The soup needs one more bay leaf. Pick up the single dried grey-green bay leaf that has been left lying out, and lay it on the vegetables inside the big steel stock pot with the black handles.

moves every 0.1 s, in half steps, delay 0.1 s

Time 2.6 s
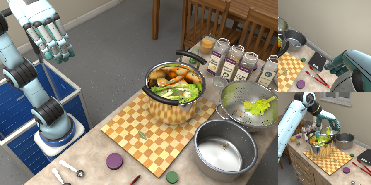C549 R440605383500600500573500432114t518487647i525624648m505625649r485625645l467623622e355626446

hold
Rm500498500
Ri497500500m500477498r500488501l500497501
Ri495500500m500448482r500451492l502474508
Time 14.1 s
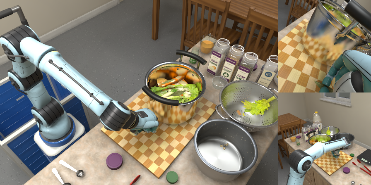C549 R503709374500600500578500562000t521545628i522563629m508553577r488550568l474548562e397629415

hold
hold
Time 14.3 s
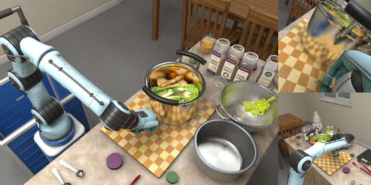C549 R503709374500600500578500562000t521545628i522563629m508553577r488550568l474548562e397629415

hold
hold
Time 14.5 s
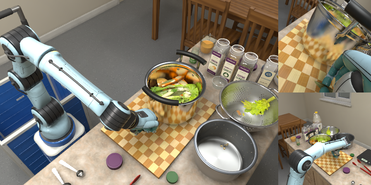C549 R503709374500600500578500562000t521545628i522563629m508553577r488550568l474548562e397629415

hold
hold
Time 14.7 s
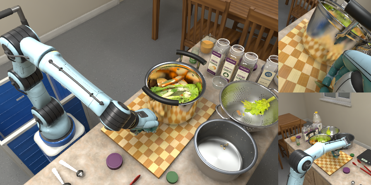C549 R503709374500600500578500562000t521545628i522563629m508553577r488550568l474548562e397629415

hold
hold
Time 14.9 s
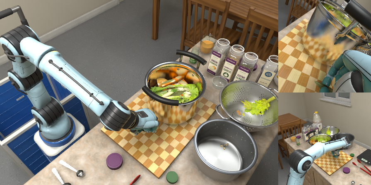C549 R503709374500600500578500562000t521545628i522563629m508553577r488550568l474548562e397629415

hold
hold
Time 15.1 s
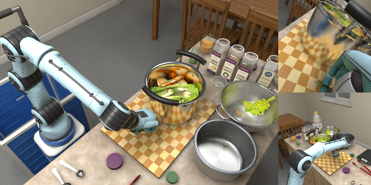C549 R503709374500600500578500562000t521545628i522563629m508553577r488550568l474548562e397629415

hold
R492488491
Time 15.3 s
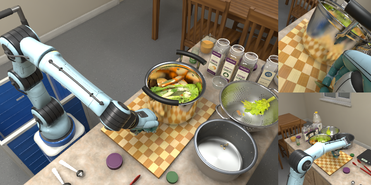C549 R503709374500600500578500562000t521545628i522563629m508553577r488550568l474548562e397629415

R484474480
R471452467500502500500
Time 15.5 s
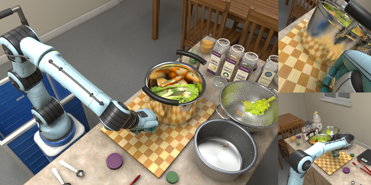C549 R503709373500600500578500562000t521545628i522563629m508553577r488550568l474548562e396629415

R465434459500506500500
R467410459500508500500
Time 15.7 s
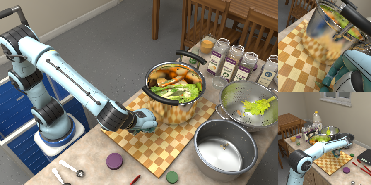C549 R500704370500600500579500562000t521545628i522563629m508553577r488550568l474548562e395628415

R472392465500512500500
R483380482500514500500
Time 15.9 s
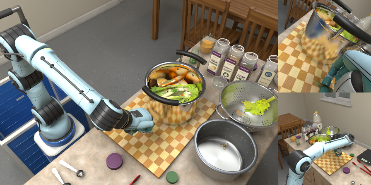C549 R497694366501600500581499559000t521545628i522563629m508553577r488550568l474548562e393627416

R495374496500516500500
R512376515499516502500
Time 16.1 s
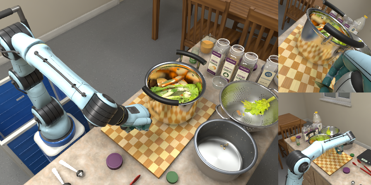C549 R496683365501600500584499555000t521545628i522563629m508553577r488550568l474548562e391626417

R528384531499516502500
R545398549499516502500
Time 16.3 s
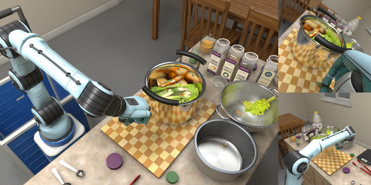C549 R497675367500600500586500552000t521545628i522563629m508553577r488550568l474548562e391625418

R558416564500516500500
R572440579501518498500
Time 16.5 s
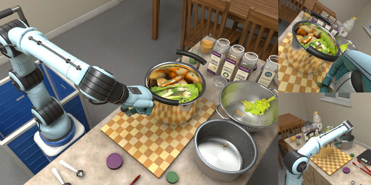C549 R502665372499600500589501546000t521545628i522563629m508553577r488550568l474548562e392625418

R580462588501518498500
R584482594501516498500
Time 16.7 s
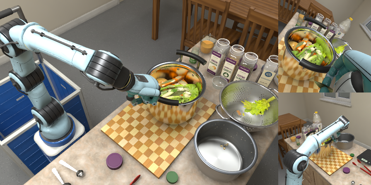C549 R507662378500600500590501543000t521545628i522563629m508553577r488550568l474548562e393625419

R586494595501516498500
R586506595501516498500
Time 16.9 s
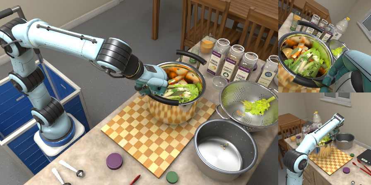C549 R515660386499600500592501538000t521545628i522563629m508553577r488550568l474548562e395625419

R584516594501514498500
R578528588501512498500
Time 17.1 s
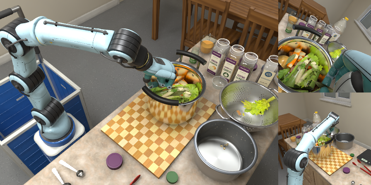C549 R524661396499600500595501533000t521545628i522563629m508553577r488550568l474548562e398625420

R567536578501508498500
R552538560
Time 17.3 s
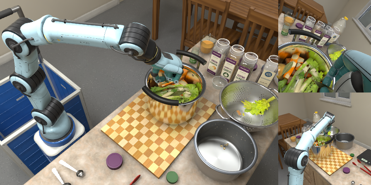C549 R530664403499600499595501530000t521545628i522563629m508553577r488550568l474548562e400625420

R535536541
R520524522
